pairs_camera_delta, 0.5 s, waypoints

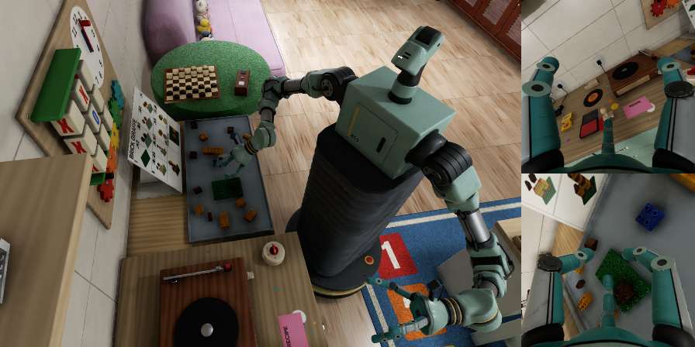R -159 -24 1322, -74 50 45, 64 35 68, 49, tips 0 -32 146, 28 16 147, -28 16 147. L 288 343 742, -100 6 0, -5 -82 57, 142, tips 0 82 147, 71 -41 147, -71 -41 147. Base. Camera 1138, 3 -60 -80

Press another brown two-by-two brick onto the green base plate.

R: position x=-135 y=-92 z=+80 rotation rx=-0.8 ry=+1.4 rz=+9.5 thumb thumb_x=+0 thumb_y=+0 thumb_z=+1 index index_x=+0 index_y=+0 index_z=+0 middle middle_x=+0 middle_y=+0 middle_z=+0 | L: position x=+0 y=+0 z=+0 rotation rx=+0.0 ry=+0.0 rz=-0.1 | base forward=+0 left=+0 turn_left=+0.0
